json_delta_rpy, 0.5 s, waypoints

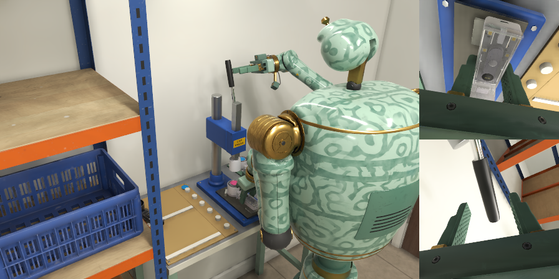R 543 82 485, 5 100 -7, -96 7 28, 55. L 337 138 51, 27 5 -96, -21 98 -1, 34. Base. Camera -699 732 930, 81 -35 -47, -39 -92 0

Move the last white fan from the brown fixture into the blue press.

{"right": {"position": {"x": -0.3, "y": 0.5, "z": -0.1}}, "left": {"position": {"x": 9.3, "y": -8.9, "z": -21.5}, "rotation": {"roll": -0.5, "pitch": -0.1, "yaw": 0.0}, "grip": 0.26}, "base": {"forward": -0.1, "left": 0.0, "turn_left": 0.0}}
